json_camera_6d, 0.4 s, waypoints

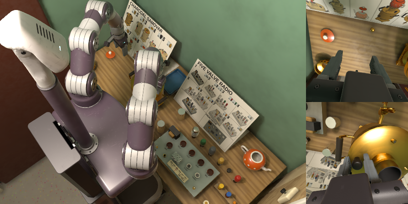R 12 -64 1442, 1 47 88, -87 -43 24, 31. L -180 -299 1631, 2 46 89, 62 69 -37, 66. Base. Camera 1483, -2 -47 -88
{"right": {"position": [0.012, -0.064, 1.442], "rotation": [-0.490, 0.771, -0.408, -0.872, -0.426, 0.242], "gripper": 0.031}, "left": {"position": [-0.180, -0.299, 1.631], "rotation": [0.781, -0.562, 0.272, 0.624, 0.688, -0.370], "gripper": 0.066}, "base": [0.000, 0.000, 0.000]}

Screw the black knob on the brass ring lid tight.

{"right": {"position": [0.011, -0.065, 1.439], "rotation": [-0.499, 0.764, -0.409, -0.867, -0.431, 0.251], "gripper": 0.005}, "left": {"position": [-0.180, -0.299, 1.631], "rotation": [0.781, -0.562, 0.272, 0.624, 0.689, -0.369], "gripper": 0.066}, "base": [0.000, -0.001, -0.001]}
